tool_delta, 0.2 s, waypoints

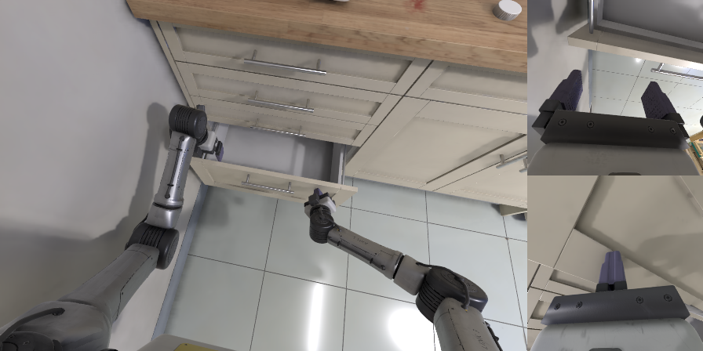R 207 818 244, 16 57 80, -77 58 -26, 0. L -192 665 340, 0 100 0, 98 0 -19, 94. Base. Camera 1214, 0 93 36, 100 0 0

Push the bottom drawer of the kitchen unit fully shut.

R476476547500500500501 L500500500
